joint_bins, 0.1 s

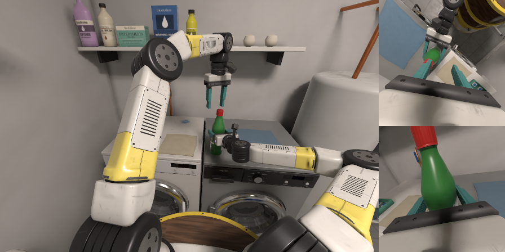R joints 55 81 74 127 2 -53 -86, 720 -60 131, 93 32 -20, 32 -95 0, 76. L joints -8 41 31 56 -28 93 -119, 662 -35 312, 0 0 -100, -46 89 0, 60. Camera -44 9 579, 87 10 -48, 11 -99 0

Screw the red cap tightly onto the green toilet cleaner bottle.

125 126 128 119 131 135 129 153 135 117 130 143 132 123 127 140
